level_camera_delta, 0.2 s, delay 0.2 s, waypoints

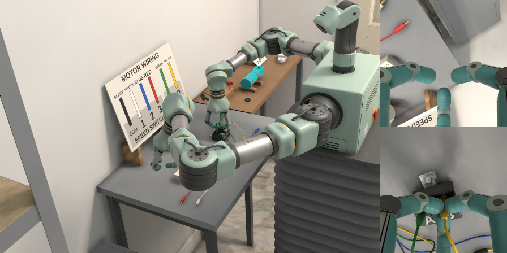R 31 1039 1685, 0 100 0, 98 0 22, 4, tips 0 -9 132, 9 5 132, -10 5 132. L -173 904 1256, -33 94 9, -50 -10 -86, 22, tips 0 19 133, 16 -9 132, -17 -9 132. Base. Camera 1076, -5 52 85, 100 9 0

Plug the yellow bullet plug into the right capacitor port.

R500498500500500500496t500505496i493497495m507496495 L500500500501500500501t500500500i500500500m500500500 B500500500
